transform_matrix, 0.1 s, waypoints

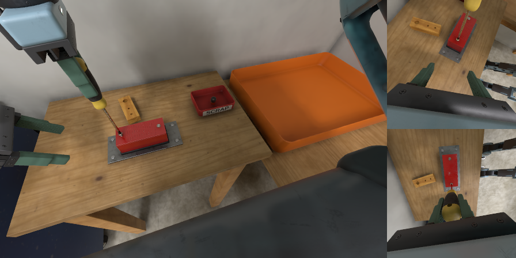R 477 92 218, -1 -2 -100, -99 -16 2, 31. L 450 205 108, 15 -55 -82, -96 -26 0, 80. Base. Camera 198 -22 399, 56 -17 -81, -30 -96 0
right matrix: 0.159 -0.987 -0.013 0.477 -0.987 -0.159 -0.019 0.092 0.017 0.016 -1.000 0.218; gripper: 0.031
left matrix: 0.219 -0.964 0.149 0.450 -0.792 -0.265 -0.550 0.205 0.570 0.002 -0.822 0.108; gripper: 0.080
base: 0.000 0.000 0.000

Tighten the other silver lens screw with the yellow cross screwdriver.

right matrix: 0.163 -0.987 -0.014 0.477 -0.987 -0.162 -0.020 0.093 0.018 0.017 -1.000 0.215; gripper: 0.000
left matrix: 0.211 -0.967 0.144 0.450 -0.798 -0.256 -0.546 0.205 0.565 0.000 -0.825 0.108
base: 0.000 0.000 -0.001
